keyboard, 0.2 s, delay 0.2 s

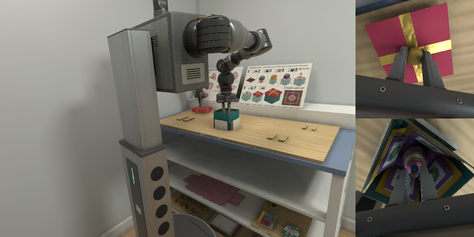R 273 315 1162, 0 100 0, 100 0 1, 18. L 170 346 1583, 11 99 4, 32 0 -95, 24. Base. Camera 416, -2 27 96, 100 8 0

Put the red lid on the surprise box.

R> d11 r18 s6 L> d12 r20 s53 x13
